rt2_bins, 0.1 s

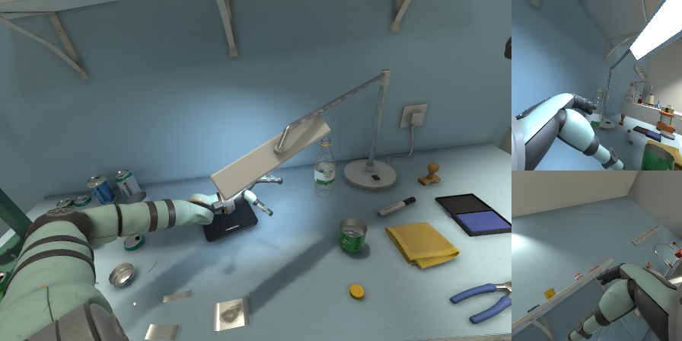R 389 47 550, 26 96 13, 90 -29 33, 81, tips 13 -10 103, 18 89 104, 3 90 105. L 517 416 139, 47 -81 -34, -86 -33 -39, 81, tips 13 10 103, 18 -89 104, 3 -90 105. Camera 163 67 565, 54 63 -56, 69 -71 -14

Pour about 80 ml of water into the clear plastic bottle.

0 128 128 128 128 128 128 0 128 128 128 128 128 128 128 128 128 132 115 117 120 140 132 0 128 128 128 128 128 128 128 128 128
